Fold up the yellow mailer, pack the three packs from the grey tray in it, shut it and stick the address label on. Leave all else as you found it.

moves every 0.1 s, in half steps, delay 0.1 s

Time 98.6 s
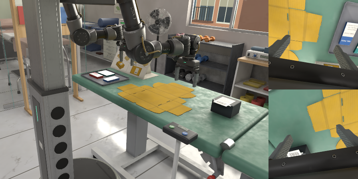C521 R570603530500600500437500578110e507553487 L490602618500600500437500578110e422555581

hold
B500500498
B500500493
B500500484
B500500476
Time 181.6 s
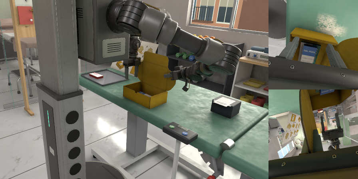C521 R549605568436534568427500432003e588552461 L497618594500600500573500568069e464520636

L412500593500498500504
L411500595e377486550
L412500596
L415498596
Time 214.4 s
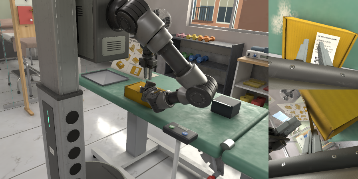C521 R520623557489521597477594477000e567582450 L526617580507599508570501428024e487516613

R500500500499500502500 L524552476
L508536493
L499520502
L499514502
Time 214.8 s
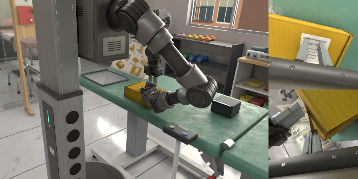C521 R520624557489522597475594476000e567582450 L533626574507599508570501428024e491525605

L500512500
L500512500
L500512500500500500503
L500510500500500500503
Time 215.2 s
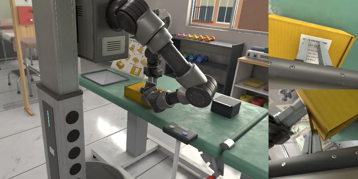C521 R520624557489522597476594476000e567582450 L532628574507599508570500428024e491526605

L500510500500500500503
hold
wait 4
R500498500500500500512
R498496499500500500526
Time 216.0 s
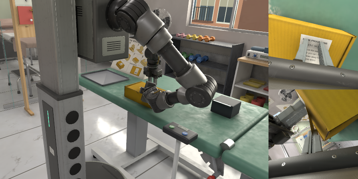C521 R520624557489522597476594476000e567582450 L532628574507599507570500428027e491526605

R500494497
R497492495
R492490481
R490490461500500500534 L500508500
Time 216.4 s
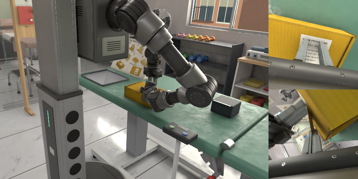C521 R520623557490522597476594476000e567582450 L532628574507599507570500428027e491526605

R499478440 L496500499
R520464431500500500527 L488492493
R528458430 L472492477
R529458429500498500509e523438434 L459498465
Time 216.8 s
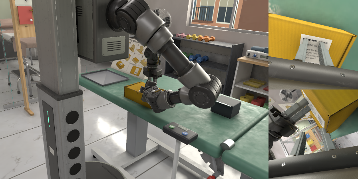C521 R521619547490523597476594476043e568577440 L531628573507599507570500428027e491526605

R528456427e519434435 L467506468
R531456427502500501508 L484510482
R531456427 L497510495
R527462432 L498510499
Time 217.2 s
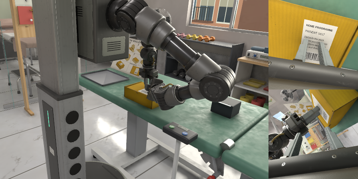C521 R526610532489523597476594475060e572564426 L526628567508599508570500428027e491527605

R518474455
L498508499
L495500496
L489492488
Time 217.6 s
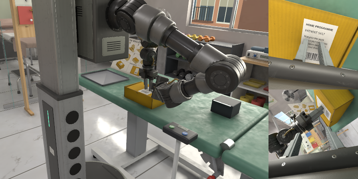C521 R530604522489522597475594476060e572554416 L525628567508599508570500428027e491527605

L473492473
L460498460
L467506468e507506485
L483510483
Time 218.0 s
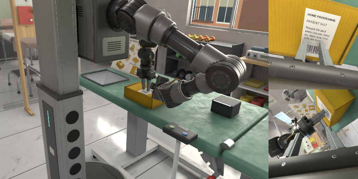C521 R530604523489522597475594476060e572554416 L521628562508599508570500428027e492528604

L497510497
L497510500
L499508502
hold
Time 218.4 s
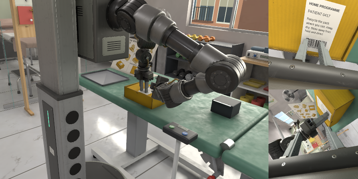C521 R530604523489522597475594476060e572554416 L519629560508599508570500428027e492528602

hold
L497494503
L494476508500500500506
L482446519
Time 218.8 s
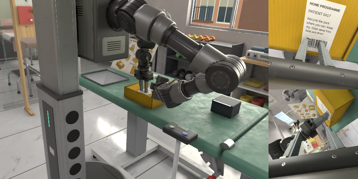C521 R530604523489522597475594476060e572554416 L518628561507599508570500428027e492528603

L468426533500500500509
L451428551
L441440560500500500507
L436452567e448452568
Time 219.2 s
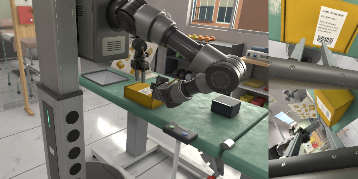C521 R530604523489522597475594476060e572554416 L511614568508599508570500428046e488518611

L434458570499500502506e440454568
L432460571
L432460571502500501507
L432458571502500501500
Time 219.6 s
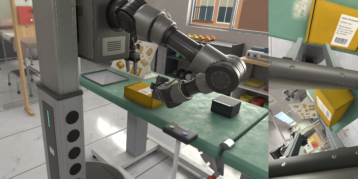C521 R530604523489522597475594476060e572554416 L498606582508599507570499428059e476509625

L437462565
L459476541
hold
L500500500
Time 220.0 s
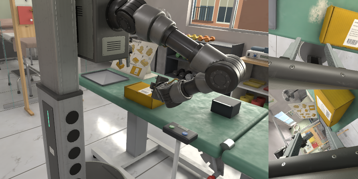C521 R530604523489522597475594476060e572554416 L487599593508599508570500428060e461502636

hold
L500500500
hold
hold
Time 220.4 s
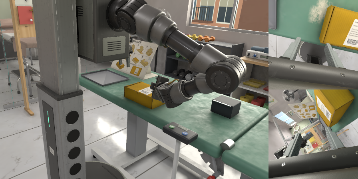C521 R530604523489522597475594476060e572554416 L487599593507599508570500428060e461502636

hold
hold
hold
hold
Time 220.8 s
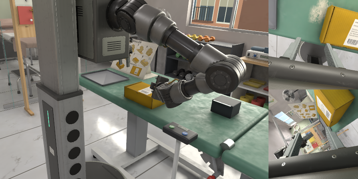C521 R530604523489522597475594476060e572554416 L487599593507599508570500428060e461502637

hold
hold
hold
hold
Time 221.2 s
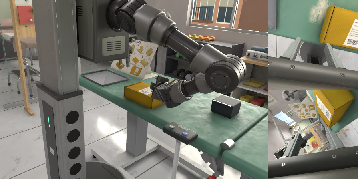C521 R530604523489522597475594476060e572554416 L487599593508599508570500428060e461502636

hold
hold
hold
hold
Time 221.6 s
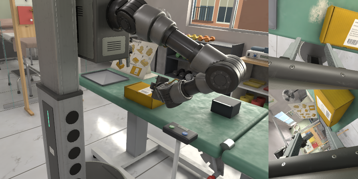C521 R530604523489522597475594476060e572554416 L487599593507599508570500428060e461502636

done
